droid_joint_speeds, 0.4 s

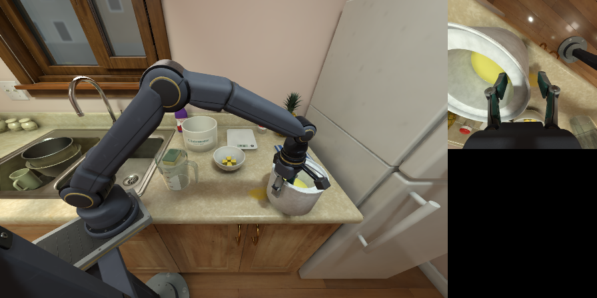R joints 38 41 2 75 1 59 -117, 538 -312 109, 8 -2 -100, -98 18 -9, 59. Camera 172 -399 511, 57 56 -60, 71 -71 0

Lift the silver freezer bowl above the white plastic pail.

[0.00, 0.01, 0.00, 0.01, 0.00, -0.02, 0.00, 0.55]
